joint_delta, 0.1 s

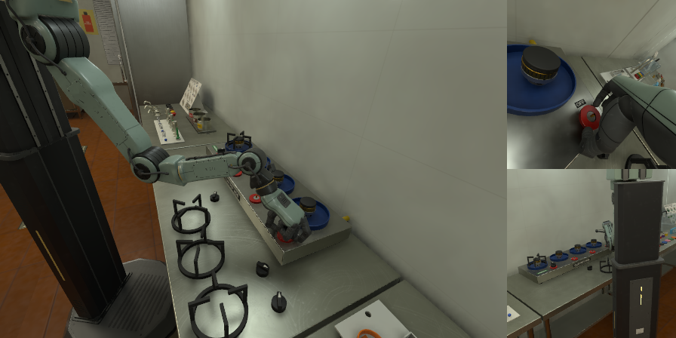R joints 7 28 80 -13 -73 21, 754 -112 81, 0 -1 -100, 88 -47 1, 33, tips 20 21 132, 21 92 134, 8 54 76, -13 52 68. Torso joints 720. Base. Camera 689 -642 603, -8 87 -48, 99 11 4

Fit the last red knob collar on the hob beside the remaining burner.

R500501497500501500507t498496507i499504508m500499507r500499506 B500500500
